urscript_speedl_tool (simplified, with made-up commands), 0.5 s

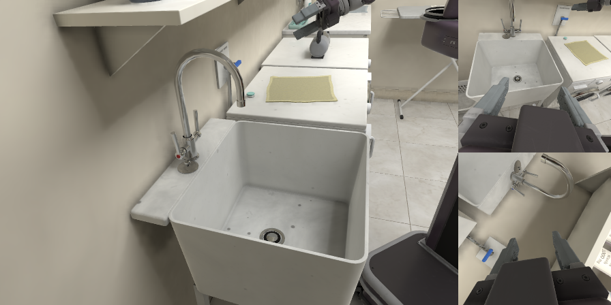R 194 226 1015, -92 35 -16, -18 -76 -63, 65. L 473 272 609, -67 50 55, 64 2 77, 94. Camera 1435, -5 55 83, 100 8 0

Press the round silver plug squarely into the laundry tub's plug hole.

right: speedl(in_tool([0.030, 0.049, 0.051, 0.18, -0.15, 1.38]), a=5)
right: rq_move(118)
left: speedl(in_tool([0.000, 0.000, 0.000, 0.00, 0.00, 0.00]), a=5)
left: rq_move(0)
